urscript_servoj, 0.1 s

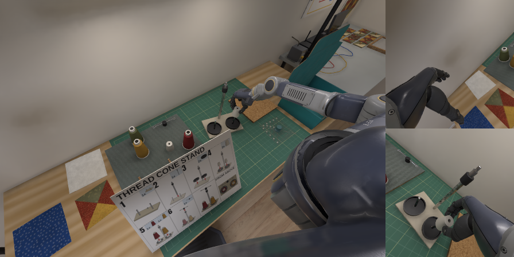R joints 75 80 -112 71 108 -32 -31, 523 -445 133, 0 1 -100, 97 26 1, 23, tips 15 26 124, 24 64 125, 6 64 125, -11 43 56, -22 42 51. L joints 80 69 -55 109 67 -93 14, 443 379 371, 0 0 -100, -100 0 0, 96, tips 15 12 123, 21 -106 124, 4 -106 125, -13 -107 122, -28 -104 102. Torso joints 745. Base. Head -23 54. Camera 100 -29 736, 54 -23 -81, -39 -92 0
servoj([1.3096, 1.3974, -1.9554, 1.2307, 1.8930, -0.5518, -0.5491]) # right
rq_move(193) # right
set_thumb([0.015, 0.026, 0.124]) # right
set_index([0.024, 0.064, 0.125]) # right
set_middle([0.006, 0.064, 0.125]) # right
set_ring([-0.011, 0.043, 0.056]) # right
set_little([-0.022, 0.042, 0.051]) # right
servoj([1.3940, 1.2121, -0.9591, 1.8950, 1.1778, -1.6197, 0.2455]) # left
rq_move(0) # left
set_thumb([0.015, 0.012, 0.123]) # left
set_index([0.021, -0.106, 0.124]) # left
set_middle([0.004, -0.106, 0.125]) # left
set_ring([-0.013, -0.107, 0.122]) # left
set_little([-0.028, -0.104, 0.102]) # left
set_torso([0.745])
set_base([0.000, 0.000, 0.0000])
set_head([-0.3990, 0.9482])

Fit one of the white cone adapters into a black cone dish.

servoj([1.3081, 1.3819, -1.9550, 1.2185, 1.8888, -0.5490, -0.5607]) # right
rq_move(232) # right
set_thumb([0.017, 0.040, 0.121]) # right
set_index([0.022, 0.053, 0.122]) # right
set_middle([0.006, 0.060, 0.123]) # right
set_ring([-0.011, 0.044, 0.055]) # right
set_base([0.000, 0.000, -0.0001])
set_head([-0.3964, 0.9468])
